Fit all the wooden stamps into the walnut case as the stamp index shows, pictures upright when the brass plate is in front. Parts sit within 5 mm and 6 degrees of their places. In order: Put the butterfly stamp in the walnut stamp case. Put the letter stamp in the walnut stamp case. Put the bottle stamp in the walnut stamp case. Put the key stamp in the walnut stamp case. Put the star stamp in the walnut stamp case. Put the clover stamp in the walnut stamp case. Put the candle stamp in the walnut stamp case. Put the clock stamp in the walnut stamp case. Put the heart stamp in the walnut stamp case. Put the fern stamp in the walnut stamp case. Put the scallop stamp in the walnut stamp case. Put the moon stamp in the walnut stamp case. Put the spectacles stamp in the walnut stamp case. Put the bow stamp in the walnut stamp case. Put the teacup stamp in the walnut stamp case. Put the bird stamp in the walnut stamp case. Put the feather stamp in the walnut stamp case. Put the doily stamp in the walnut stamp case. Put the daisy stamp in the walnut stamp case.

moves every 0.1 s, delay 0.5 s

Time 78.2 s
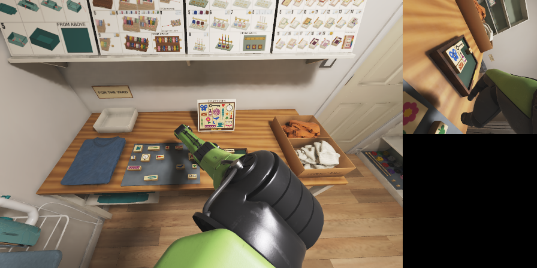C549 R496685360503588452600496499016t515525624i515569626m507544574r490540566e499612324 E448549

hold
hold
hold
hold
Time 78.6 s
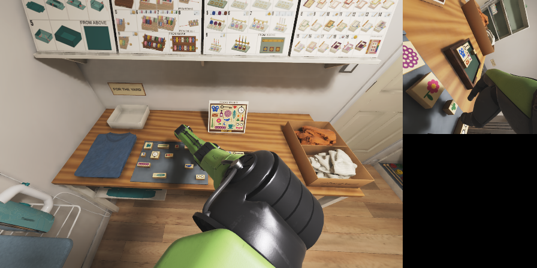C549 R496685361503588452600496499016t515525624i515569626m507544574r490540566e500613324 E448549

R500503499503500500500t500498500i499501500
R500506498505500500500
R500509498506499500500
R500510498507499501500
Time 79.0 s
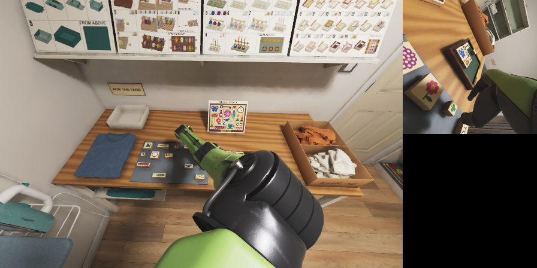C549 R496685361503588452600496499016t515525624i515569626m507544574r490540566e500612324 E448549

R501515498505500502500
R501518499503500502500
R500516501502500502500
R500513500501500502500
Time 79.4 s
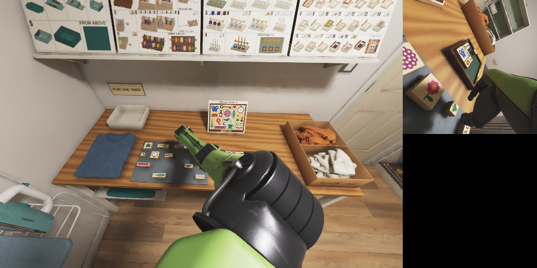C549 R496687360503590457600497499019t515523624i515570626m507544574r490540566e502615321 E448549

R500507500
hold
hold
hold
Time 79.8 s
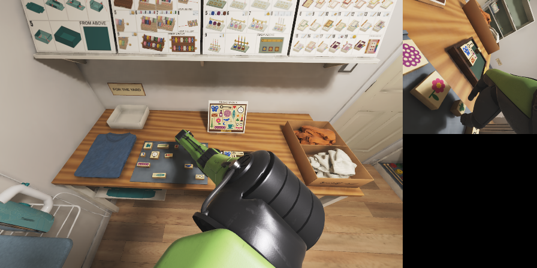C549 R496693360501593462600499499019t515523624i515570626m507544574r490540566e502616320 E448549

Rt500505500i500493500
hold
Rt500505500i501492499
Rt500505500i501492499
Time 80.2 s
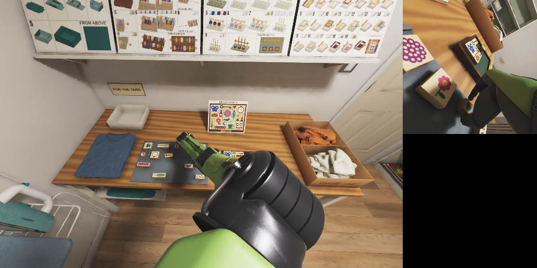C549 R496696360500593463600500499019t515523624i515570626m507544574r490540566e501616320 E448549

Rt501502499i501495499r500500499
Ri500497499m500500499
R500496500500500499500m500500498r500500498
R499487500500500498500
R500480500498500498500
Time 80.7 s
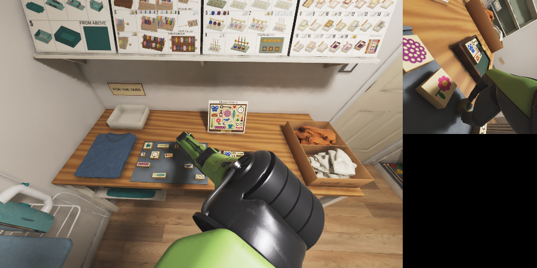C549 R496696360500593463600500499012t515527625i515564626m507544574r490540566e501616320 E448549

R501478501495500497500
R502483503497498499500
R503491505504494502500
R503496501511490505500
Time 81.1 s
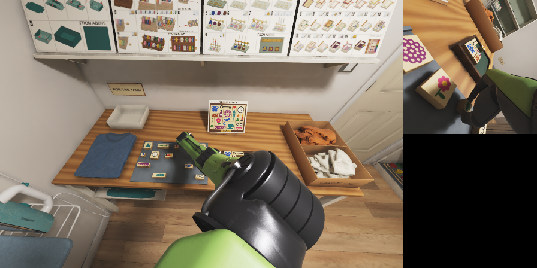C549 R496693360501593463600499499012t515526624i515563625m507544572r490540564e503617320 E448549

R502494495515488507500
R510490493513486506500
R523486497507484502500
R533487501503480498500
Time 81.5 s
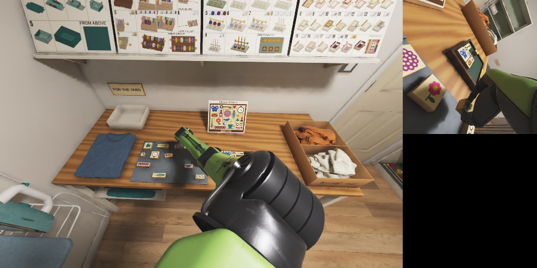C549 R497687361503592460600497502012t515526624i515563625m507544572r490540564e507618319 E448549

R539492502501477497500
R539496502501473497500
R536497501503471498500
R532498500504469499500
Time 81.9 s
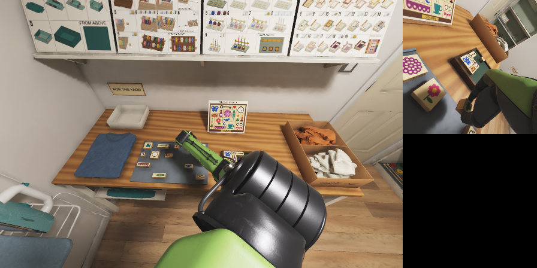C549 R502682361502598479597503525012t515526624i515563625m507544572r490540564e525624310 E448549

R530498500504469499500
R529499501503469498500
R528500501502469498500
R528500501500469498500
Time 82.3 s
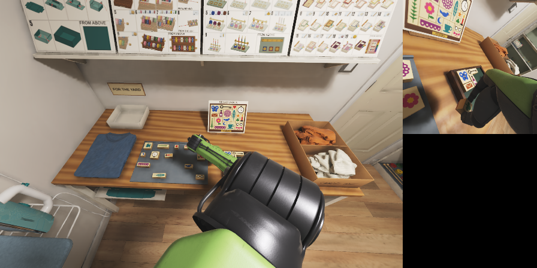C549 R517680361512598484583499555012t515526624i515563625m507544572r490540564e547620305 E448549

R528500501498469498500
R527500501496469497500t499503500r500500499
R526501501493470496500
R526502501491471495500
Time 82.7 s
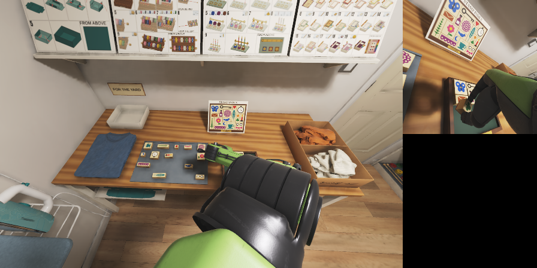C549 R532679362520598498543493590012t515526624i515563625m507544572r490540564e570606302 E448549

R526502502490471493500
R525502502489472490500
R524503501489473489500
R522505502490474493500
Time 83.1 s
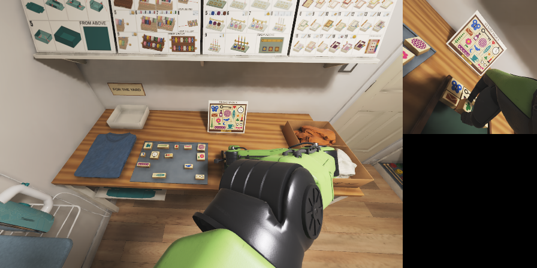C549 R544679363525597503498498600012t515526624i515563625m507544572r490540563e582583311 E448549

R517507503491478498500
R513507504491481505500
R509504503490484511500
R508500501490486514500
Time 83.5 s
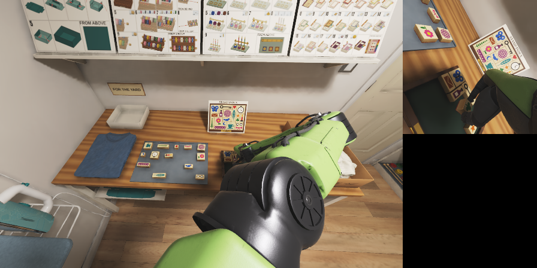C549 R556680364537593501457516589012t514526625i515563625m507544572r490540563e580567322 E448549

R508495499491486515500
R512494498495484515500
R516496498503480515500
R520499497510479512500
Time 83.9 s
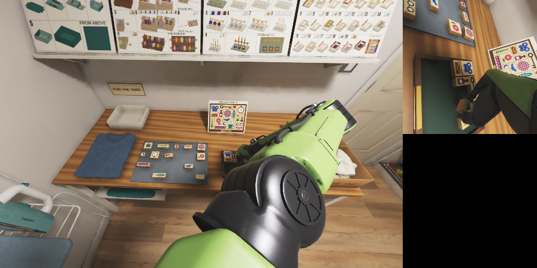C549 R561683365534594499434524571012t514526625i515563625m507544572r490540563e579566323 E448549

R521500496514481508500
R519500496514483504500
R517501497512486501500
R512501499508491499500
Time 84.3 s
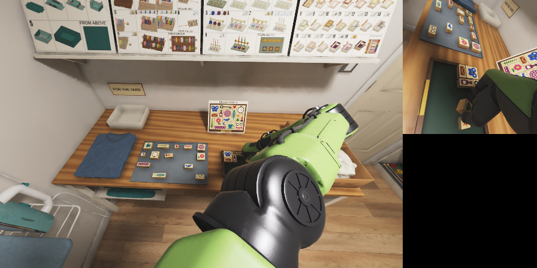C549 R566682365514599496415514552012t514526625i515563625m507544572r490540563e582570318 E448549

R506501500
hold
hold
R499499500500500500500
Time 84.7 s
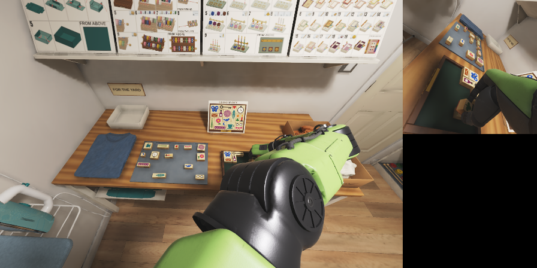C549 R574682364502598517404497527012t514526625i515563625m507544572r490540563e584579310 E448549

B496500504
R500500500 B483500516
B467499532
R501499498 B456498542
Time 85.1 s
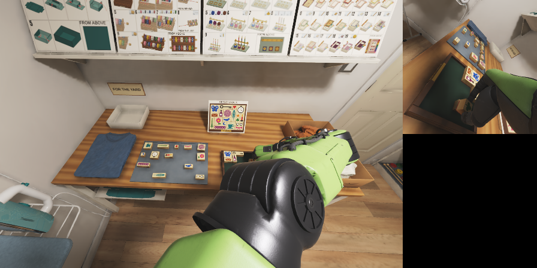C549 R576682365502597522402497521012t514526625i515563625m507544572r490540563e584579310 E448549

B453498544
B458499538
Rt501503500 B470500527
R498501502500500500500 B487500513
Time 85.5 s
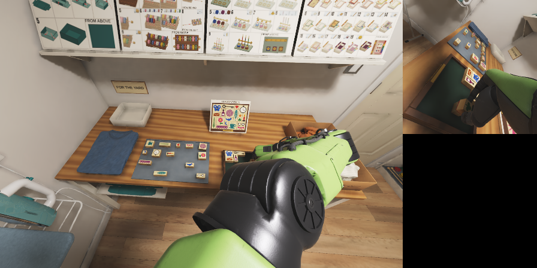C549 R577682364502598522402497521012t514526625i515563625m507544572r490540563e585579308 E448549

R498500501
R498500501
hold
hold
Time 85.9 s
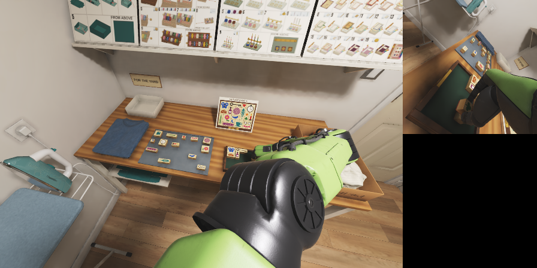C548 R575682365501597522402496521012t515526625i515563625m507544572r490540563e582579311 E448549

hold
hold
hold
R498502501500501498500
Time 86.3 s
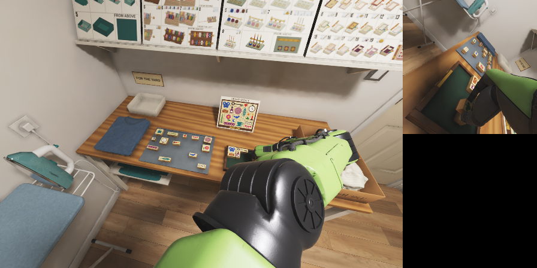C549 R576682364501597522402497521012t515526625i515563625m507544572r490540563e584580309 E448549

R498505502501501495500
R498508501503501495500
R499509500503501495500
R499509499503501497500
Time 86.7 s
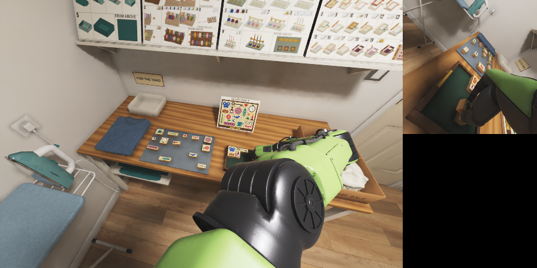C549 R576682365502597522402497521012t515526625i515563625m507544572r490540563e584580310 E448549

R500508499504500498500
R500508499504500499500
R499508499504500499500
R499507499503500499500
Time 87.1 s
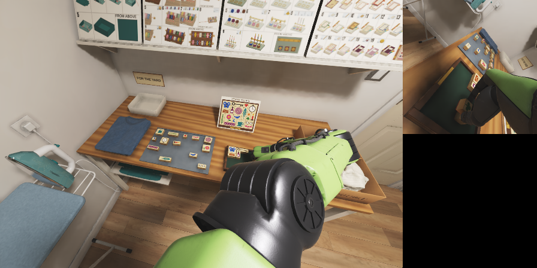C549 R576685365508596525403502523012t515526625i515563625m507544572r490540563e584580309 E448549

R500507499503500499500
R500506499503500499500
R500506499503500499500
R500505499
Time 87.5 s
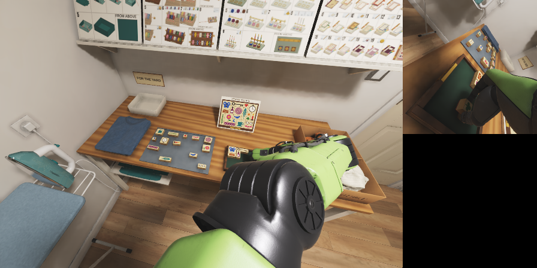C549 R576688365511595531403503523012t515526625i515563625m507544572r490540563e584583307 E448549

R500504500502500500500
R500504500502500500500
R499503499502500500500
hold
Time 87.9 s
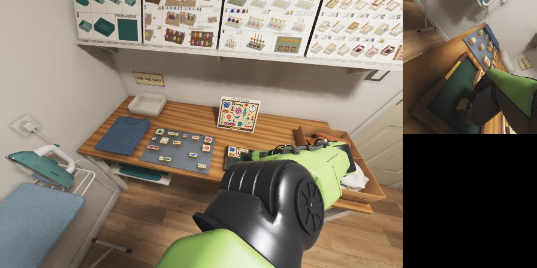C549 R576691365512593535403504524012t515526625i515563625m507544572r490540563e584586305 E448549

R500500500
hold
hold
Rt500502499i500498500
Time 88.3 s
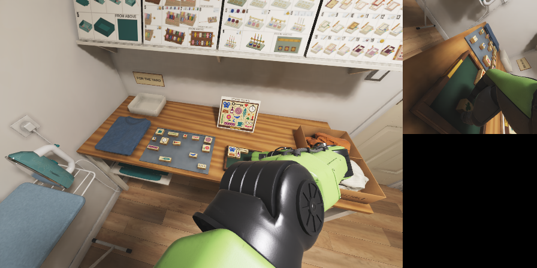C549 R576693365512592538403503524012t515526625i515563625m507544572r490540563e583589303 E448549

Rt500501500i500499500
Rt500499500i500501500
Rt500498500i500502500
Rt500496500i500504500
hold
Rt500499500i500504500m500500501r500500501
Rr500500502
R500498500499500500500t501502500m500500502
R500490501496499501500r500500502
R499482502492499501500
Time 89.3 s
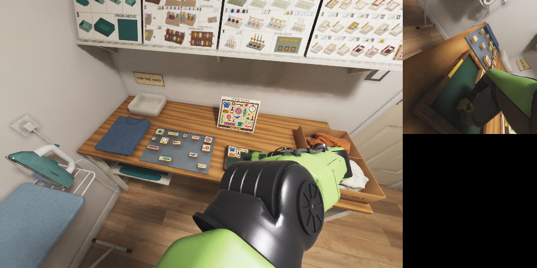C549 R576693365512592538403503524017t515523625i515566626m507544572r490540563e583589303 E448549

R494481502488504501500t500501500
R488484503485510501500
R482490505486518497500
R479496505488524493500
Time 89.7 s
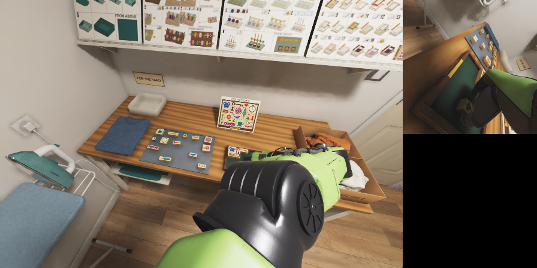C549 R576692365512592537403503524018t515523625i515569626m507544573r490540565e583587304 E448549

R480499503494525490500
R483499502499524488500
R484498501504525490500
R483497500507527494500
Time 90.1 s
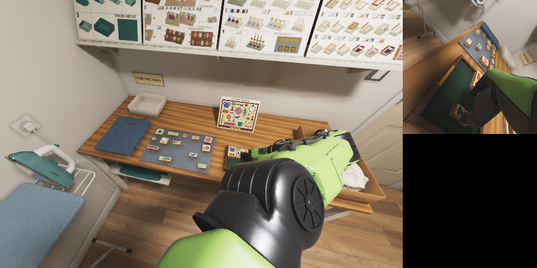C549 R572685366513597518406507532017t515525625i515569626m507544574r490540566e583575313 E448549

R481496501509528499500
R480496501509529504500
R479497501509530508500
R479498501509529509500
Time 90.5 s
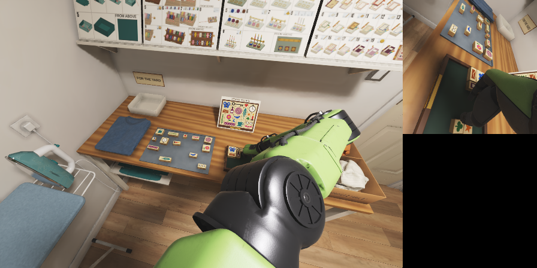C549 R565684366532595503426523563017t515525625i515569626m507544574r490540566e581568320 E448549

R478498501509529509500
R478499502509529509500
R477499502509530508500
R475499502508531506500
